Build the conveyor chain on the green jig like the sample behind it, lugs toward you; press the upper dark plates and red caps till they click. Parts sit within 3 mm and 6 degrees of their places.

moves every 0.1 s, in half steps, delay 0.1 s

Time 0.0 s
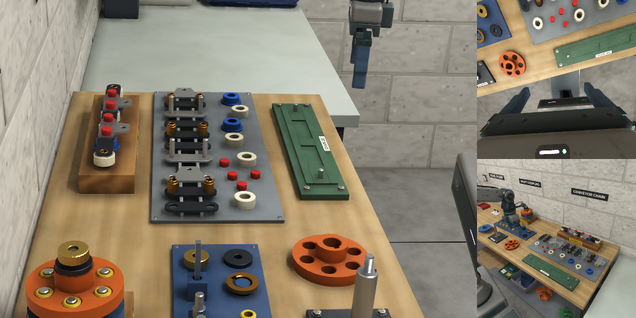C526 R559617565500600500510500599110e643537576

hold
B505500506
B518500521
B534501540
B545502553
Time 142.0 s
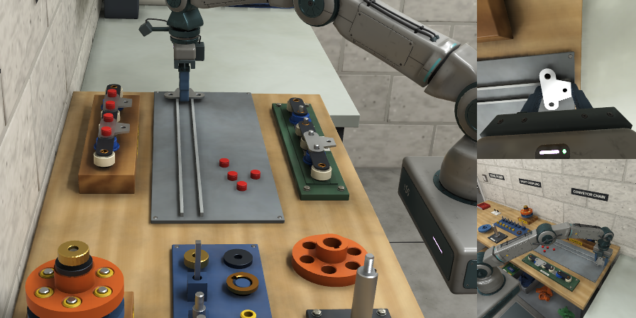C526 R479674677500600500492500600056e549600627

R523478484500516502500
R544476469500532502500
R569472453500548500500
R585474441500560500500
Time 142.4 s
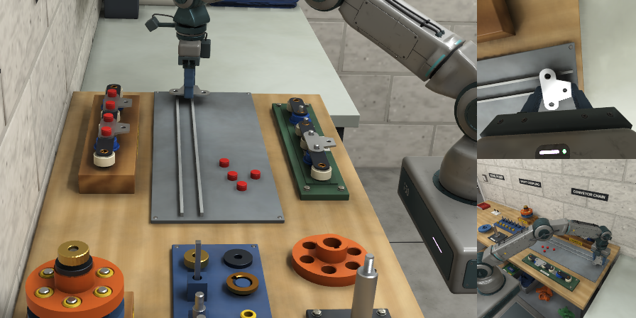C526 R484671674500600500505500600056e552589623

R593476435500566500500
R597478434500566498500
R595480434498566499500
R593482435498568499500
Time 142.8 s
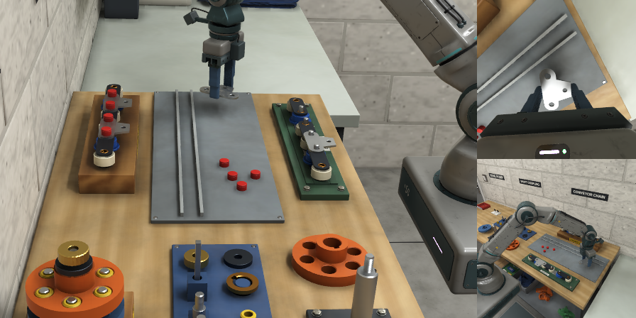C526 R503666661499600501550500587056e563566610

R595484434500568498500
R595488434500566500500
R594490437500566500500
R588492440498564499500
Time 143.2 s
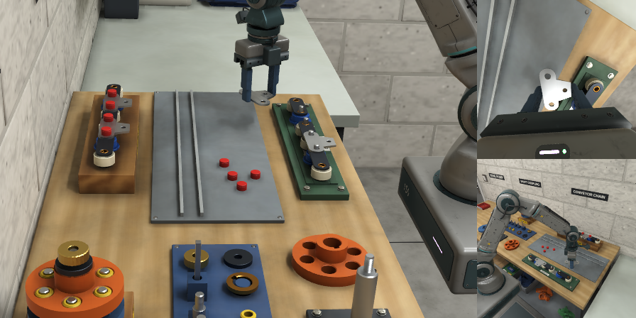C526 R524662647499600500586500552056e575552597

R574496447498554499500
R558500459500542498500
R535500475500524500500
R516500488500512500500
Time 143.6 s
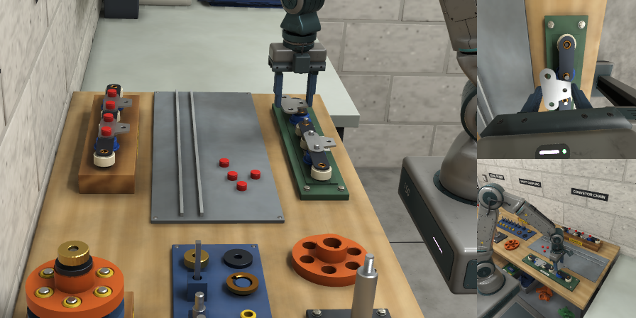C526 R540662636500600500599500513056e586545589

hold
hold
hold
hold
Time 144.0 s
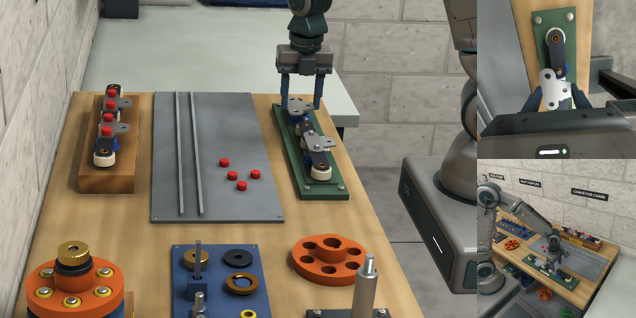C526 R543662634500600500600500508056e588544588

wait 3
R510502500
R518504500
R523504501
R523504503498500499500
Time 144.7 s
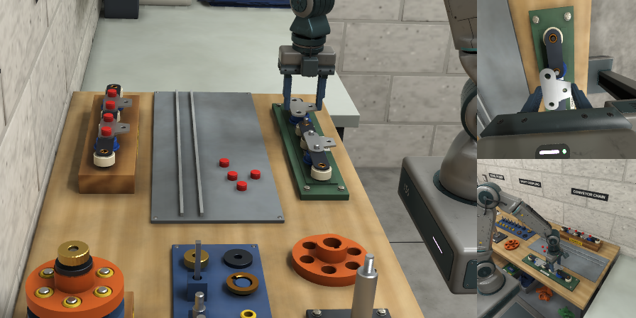C526 R544662634500600500600500508056e589544588

R517506502
R508508500
R502510500
R500510500
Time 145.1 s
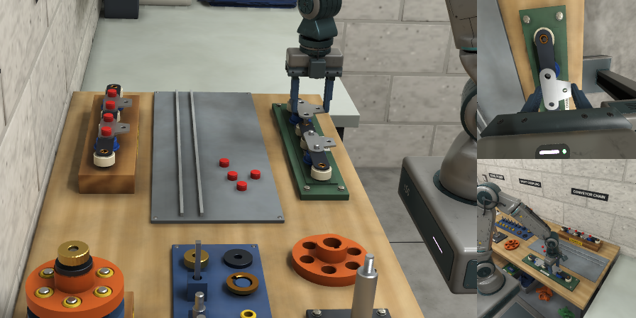C526 R548664635500600499600500508056e590544589

R500512500
R502514500
R500512500
R500508500
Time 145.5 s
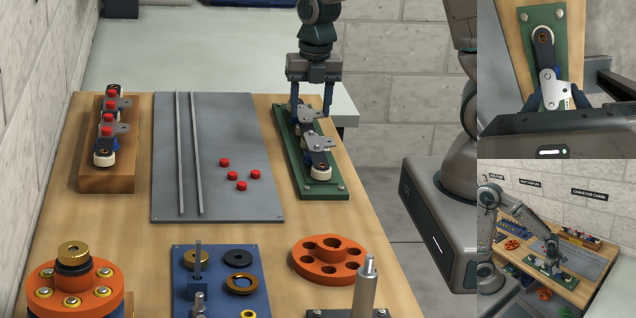C526 R548666635501600499600500508056e588544590

R500504500
hold
hold
R500502500502500500510
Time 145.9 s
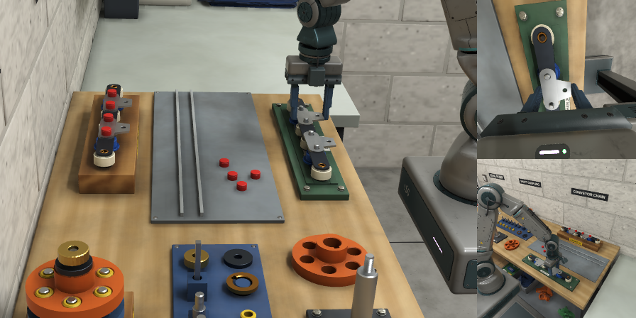C526 R548668635500600499600500508056e587545590

R500502500502500500509
hold
R500500500500500500500
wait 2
R500486500
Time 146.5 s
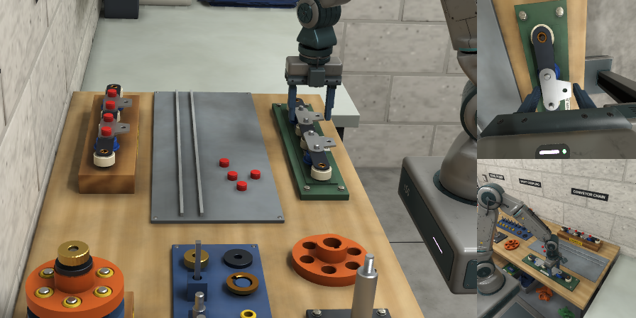C526 R548668635500600499600500508065e587545590

R497474495500496500500
R489472480500482500500
R479476464500468500469
R468484442500452500500
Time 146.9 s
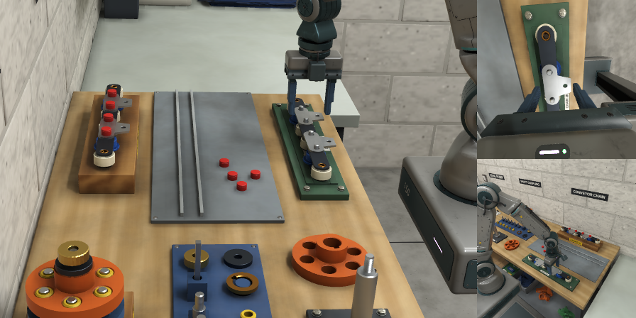C526 R547664633500600499599500514065e590543588

R460492427500440500500
R455500422500434500500
R455506422500434500500
R455512422498434500500
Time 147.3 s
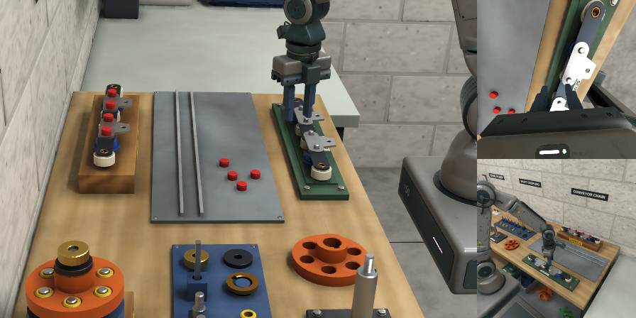C526 R539662618501600500585500553034e592542584

R454516420498432500500
R454518420500432500500
R456520420500434500500
R457520422500434500500
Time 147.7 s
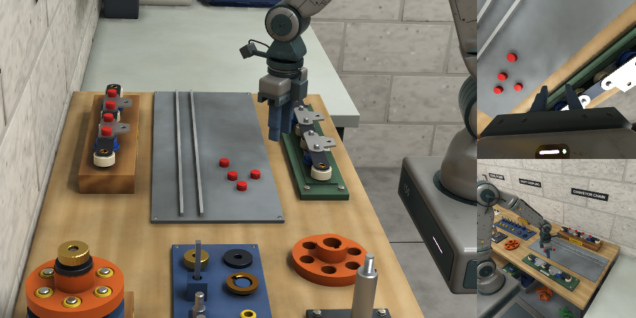C526 R530665601501600500548500588034e587544581

R458518428498438500500
R465516438498446500500
R472512451500458500500
R482508469500476502500
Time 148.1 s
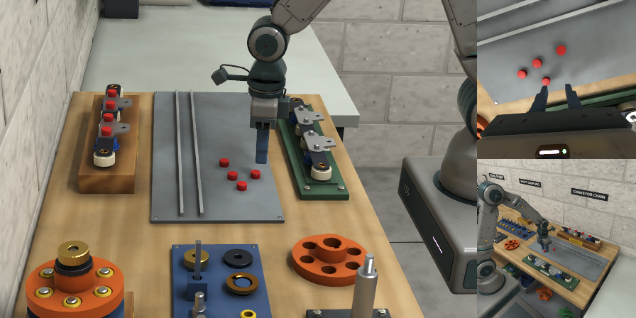C526 R521669585501600500504500600034e581546578

R490504486499488502500
R499500496498496500500
R500500500
hold
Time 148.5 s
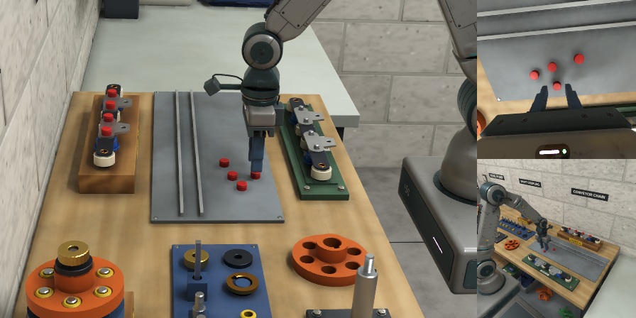C526 R519670581500600500492500600034e579547577

hold
hold
R502508501
R502516501
R502522500
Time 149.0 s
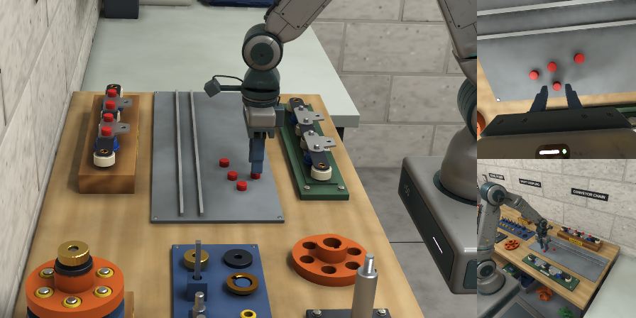C526 R519671581500600500492500600034e578547577

R502522500
R500516500
R500508500
hold
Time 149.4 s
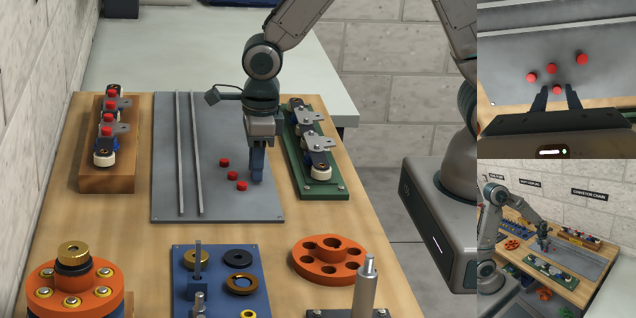C526 R519675581500600500492500600034e576549578

hold
R500500500500500500466
hold
hold
